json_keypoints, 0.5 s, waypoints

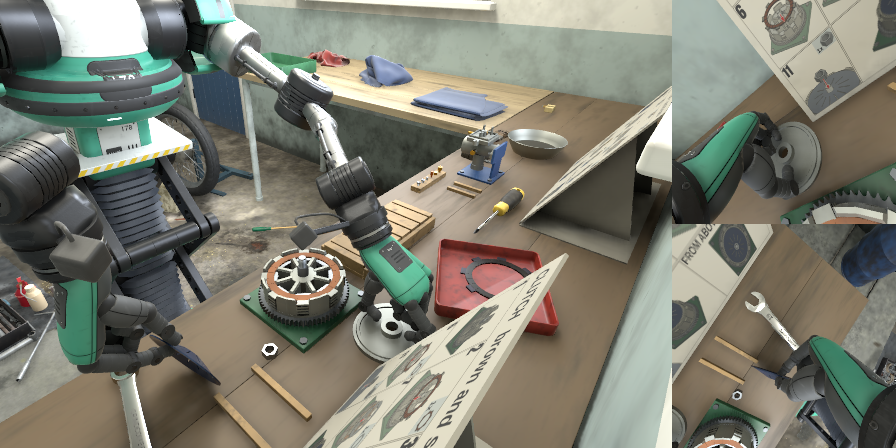R 523 -138 91, 8 66 -74, -1 -75 -67, 0, tips 15 42 124, 17 54 124, 7 45 63, -10 43 56, -22 42 51. L 660 111 5, 1 -1 -100, -100 0 -1, 26, tips 16 -18 106, 16 -75 108, 6 -43 74, -10 -40 66, -22 -39 60. Base. Camera 858 -232 436, -56 63 -54, 75 67 0
{"right": {"points": [514.0, -218.1, 179.7, 523.1, -130.9, 97.2, 523.0, -145.8, 83.8], "thumb": [15.3, 41.9, 123.6], "index": [16.7, 54.1, 124.4], "middle": [6.7, 45.1, 62.6], "ring": [-9.7, 42.9, 55.9], "little": [-21.9, 42.1, 51.1]}, "left": {"points": [659.2, 112.4, 125.1, 637.7, 111.3, 4.9, 683.3, 111.4, 5.3], "thumb": [15.9, -18.5, 106.3], "index": [16.5, -74.9, 107.5], "middle": [6.4, -43.2, 74.3], "ring": [-10.2, -40.3, 66.2], "little": [-21.7, -38.6, 59.8]}, "base": [0.0, 0.0, 0.000]}

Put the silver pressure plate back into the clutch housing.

{"right": {"points": [514.9, -217.2, 178.3, 524.0, -129.6, 96.2, 523.9, -144.4, 82.8], "thumb": [15.8, 48.7, 121.4], "index": [17.7, 47.8, 121.8], "middle": [6.6, 45.2, 63.2], "ring": [-9.8, 43.1, 55.8], "little": [-21.4, 41.3, 51.1]}, "left": {"points": [659.3, 112.3, 121.0, 642.0, 111.5, 0.9, 678.9, 111.7, 1.2], "thumb": [16.9, -22.5, 106.3], "index": [17.2, -65.8, 107.4], "middle": [6.4, -43.2, 74.4], "ring": [-10.3, -40.4, 66.2], "little": [-21.5, -38.6, 59.8]}, "base": [0.0, 0.2, 0.000]}
